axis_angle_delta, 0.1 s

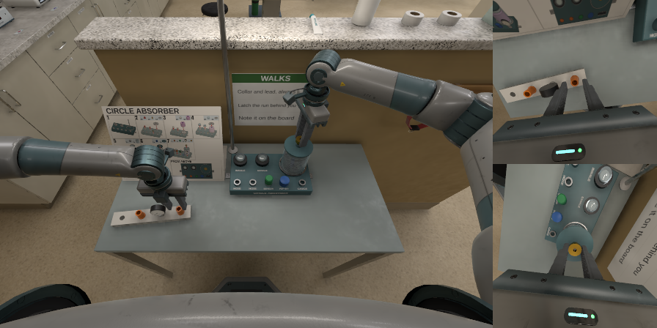R 615 -190 202, 0 0 -100, 97 22 0, 31. L 420 240 77, 0 1 -100, 0 -100 -1, 39. Base. Head 0 55. Camera 128 0 750, 57 0 -82, 0 -100 0

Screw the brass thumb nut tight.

right position: -0.1 0.1 -0.2; rotation: 0.00 0.00 -1.00 21.1; gripper: 2.5
left position: 0.0 0.0 0.0
base: 0.0 0.0 0.0
